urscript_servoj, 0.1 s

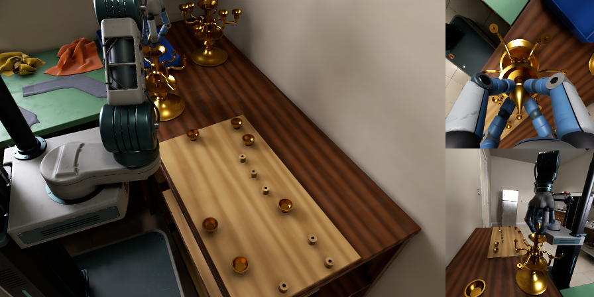R joints 13 -88 34 57 15 89 59, 363 402 289, 0 0 -100, 100 1 0, 24, tips 0 -22 156, 22 0 156, 0 21 156, -21 0 156. Torso joints 590. Base. Camera 224 -656 853, 24 65 -72, 94 -35 -1
servoj([0.2252, -1.5305, 0.5969, 0.9871, 0.2700, 1.5604, 1.0233])
rq_move(216)
set_thumb([0.000, -0.022, 0.156])
set_index([0.022, 0.000, 0.156])
set_middle([0.000, 0.021, 0.156])
set_ring([-0.021, 0.000, 0.156])
set_torso([0.590])
set_base([0.000, 0.000, 0.0000])

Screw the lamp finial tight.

servoj([0.1329, -1.3986, 0.5058, 1.1289, 0.0303, 1.5108, 1.7296])
rq_move(240)
set_thumb([0.000, 0.007, 0.138])
set_index([-0.019, 0.000, 0.126])
set_middle([0.000, -0.019, 0.125])
set_ring([0.020, 0.000, 0.125])
set_torso([0.592])
set_base([0.000, 0.000, 0.0004])
